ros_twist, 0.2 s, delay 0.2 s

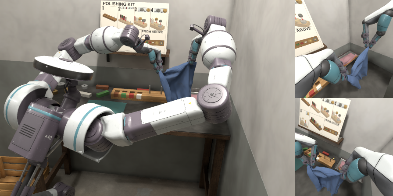R 751 -339 1143, -12 22 -97, 87 49 1, 0, tips 20 50 154, 30 61 154, 6 61 155. L 680 -184 1080, 0 -42 -91, -100 1 -1, 0, tips 20 -51 153, 33 -62 155, 6 -61 153. Base. Camera -586 -866 1582, 78 46 -43, 52 -85 3

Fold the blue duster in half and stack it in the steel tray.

right_twist: {linear: {x: 0.000, y: 0.000, z: 0.000}, angular: {x: 0.00, y: 0.00, z: 0.00}}
right_gripper: {position: 0.000}
right_thumb: {thumb_x: 0.000, thumb_y: 0.000, thumb_z: 0.000}
right_index: {index_x: 0.000, index_y: 0.000, index_z: 0.000}
right_middle: {middle_x: 0.000, middle_y: 0.000, middle_z: 0.000}
left_twist: {linear: {x: 0.000, y: 0.000, z: 0.000}, angular: {x: 0.00, y: 0.00, z: 0.00}}
left_gripper: {position: 0.000}
left_thumb: {thumb_x: 0.000, thumb_y: 0.000, thumb_z: 0.000}
left_index: {index_x: 0.000, index_y: 0.000, index_z: 0.000}
left_middle: {middle_x: 0.000, middle_y: 0.000, middle_z: 0.000}
cmd_vel: {linear: {x: 0.000, y: 0.000}, angular: {z: 0.00}}
